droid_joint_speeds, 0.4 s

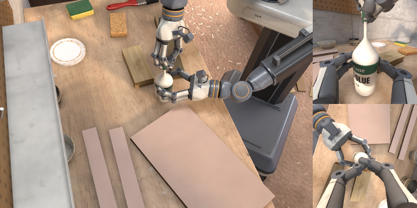R joints 25 102 52 16 -88 -2, 549 -331 1048, 32 15 -93, 89 -39 25, 0, tips 0 -3 141, 12 -6 140, -12 13 147. L joints -33 68 126 110 -41 -30, 556 -335 958, 32 -94 -8, -95 -32 -2, 43, tips 0 32 145, 12 -29 146, -12 -28 146. Torso joints 673. Camera 1106 -106 1780, -49 -22 -85, -47 88 5

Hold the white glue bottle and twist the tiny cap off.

[-0.01, 0.01, 0.046, -0.01, -0.12, 0.42, 1.00, 0.000, 0.000, 0.000, 0.000, 0.000, 0.000, 0.000, 0.000, 0.000, 0.00, 0.00, -0.001, 0.00, 0.00, 0.00, 0.77, 0.000, 0.000, 0.000, 0.000, 0.000, 0.000, 0.000, 0.000, 0.000, 0.000]
